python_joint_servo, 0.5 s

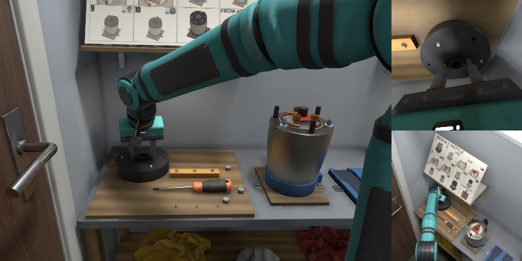R joints -57 -1 116 -13 49 36, 428 499 60, 30 16 -94, -47 88 0, 44. Base. Camera -226 185 451, 89 22 -41, 25 -97 3
arm.servo_j([-0.997, -0.025, 2.018, -0.224, 0.851, 0.635])
arm.gripper.move(0.044)
base.move(0.000, 0.000, 0.000)

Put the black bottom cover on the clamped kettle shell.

arm.servo_j([-1.001, -0.036, 2.000, -0.223, 0.883, 0.642])
arm.gripper.move(0.028)
